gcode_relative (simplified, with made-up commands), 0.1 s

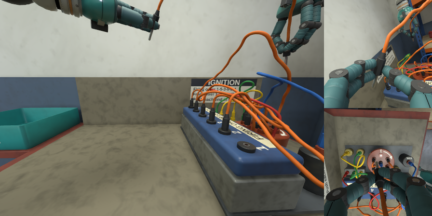R 529 -408 1173, 0 0 -100, -100 -3 0, 4, tips 0 -11 145, 12 9 146, -12 10 146. L 523 -2 1217, 52 -86 -1, -76 -45 -47, 9, tips 0 15 145, 12 -10 146, -12 -12 146. Base. Head -4 13. Camera 200 -7 1071, 97 -7 -23, -7 -100 0

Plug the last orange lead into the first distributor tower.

T1 G91 G1 X-3.6 Y-2.1 Z-8.5 A0.0 B0.0 C0.0 S0.0
T2 G91 G1 X-6.3 Y-2.3 Z-16.6 A-0.1 B0.1 C-1.8 S0.0
